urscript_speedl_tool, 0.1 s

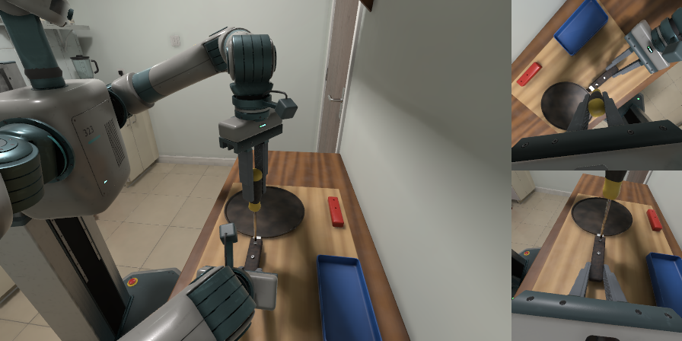R -23 455 346, 10 71 70, 99 0 -15, 29. L -9 290 427, 0 100 0, -66 0 -75, 29. Base. Camera 505, -1 49 87, 100 2 0

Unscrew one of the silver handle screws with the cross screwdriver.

speedl(in_tool([0.000, 0.000, 0.000, 0.00, 0.00, 0.00]), a=5) # right
rq_move(254) # right
speedl(in_tool([-0.001, 0.004, 0.000, 0.00, 0.00, 2.09]), a=5) # left
rq_move(255) # left
set_base([0.000, 0.000, 0.00])
